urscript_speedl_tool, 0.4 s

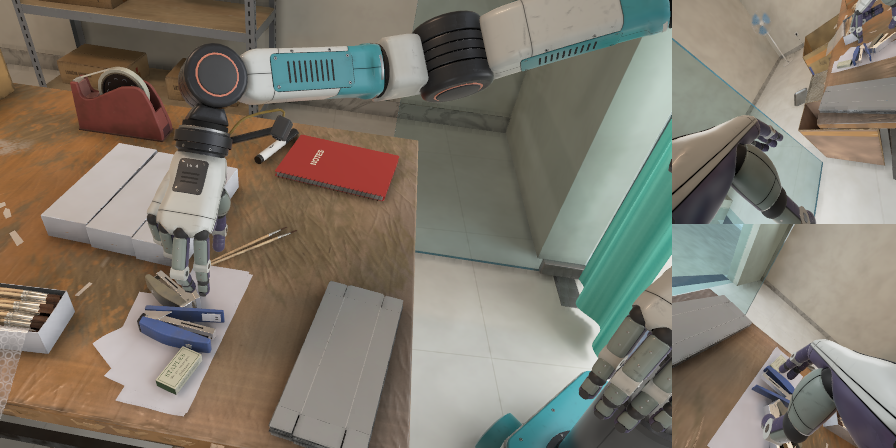R -125 438 437, 1 100 0, -16 0 -99, 60, tips 15 10 122, 24 85 123, 6 85 123, -9 31 78, -18 32 70. L 293 357 259, 0 100 0, 80 0 60, 93, tips 15 10 122, 21 -103 119, 4 -105 123, -13 -106 119, -28 -101 98. Camera 525, 5 64 77, 100 -8 0

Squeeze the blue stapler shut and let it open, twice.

speedl(in_tool([-0.028, 0.034, 0.007, 0.00, 0.00, -0.03]), a=5) # right
rq_move(90) # right
set_thumb([0.000, 0.000, 0.000]) # right
set_index([0.000, 0.000, 0.000]) # right
set_middle([0.000, 0.000, 0.000]) # right
set_ring([0.000, 0.000, 0.000]) # right
set_little([0.000, 0.000, 0.000]) # right
speedl(in_tool([0.000, 0.000, 0.000, 0.00, 0.00, 0.00]), a=5) # left
rq_move(0) # left
set_thumb([0.000, 0.000, 0.000]) # left
set_index([0.000, 0.000, 0.000]) # left
set_middle([0.000, 0.000, 0.000]) # left
set_ring([0.000, 0.000, 0.000]) # left
set_little([0.000, 0.000, 0.000]) # left
